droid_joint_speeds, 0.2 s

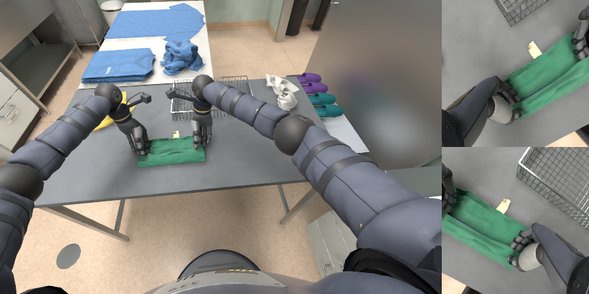R joints 66 -1 -70 46 71 -88 46, 545 42 873, -71 13 -69, 70 4 -72, 15, tips 15 32 125, 21 62 125, 4 62 125, -13 62 122, -28 64 109. L joints 57 33 -58 65 71 -94 28, 537 236 869, -72 -14 -68, -69 3 72, 14, tips 15 -32 125, 21 -62 125, 4 -61 125, -12 -62 121, -28 -64 109. Torso joints 736. Base. Head -6 54. Camera 123 -7 1438, 58 -6 -81, -10 -99 0

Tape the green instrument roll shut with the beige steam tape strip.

[0.06, 0.03, -0.01, 0.06, -0.11, 0.12, -0.02, 0.71, 0.000, -0.015, 0.000, 0.000, 0.013, 0.001, 0.000, 0.015, 0.000, 0.000, 0.012, 0.000, 0.000, 0.015, 0.000, 0.01, 0.08, 0.07, 0.15, -0.08, 0.18, 0.00, 0.71, 0.005, 0.018, 0.000, 0.000, -0.018, -0.002, 0.000, -0.020, 0.000, 0.000, -0.020, 0.000, 0.000, -0.020, 0.000, 0.000, 0.000, 0.000, 0.00, 0.00, 0.00]
